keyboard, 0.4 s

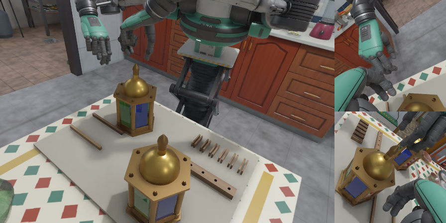R -203 295 677, -3 100 -4, 59 -1 -81, 30, tips 15 24 124, 24 69 125, 7 69 125, -10 41 65, -21 39 59. L -66 229 591, -1 100 1, 90 2 -43, 45, tips 15 -17 124, 24 -77 126, 6 -77 125, -10 -40 66, -21 -39 59. Base. Camera 515, 6 60 80, 99 -10 0

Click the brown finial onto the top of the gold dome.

L> d47 r28 w27
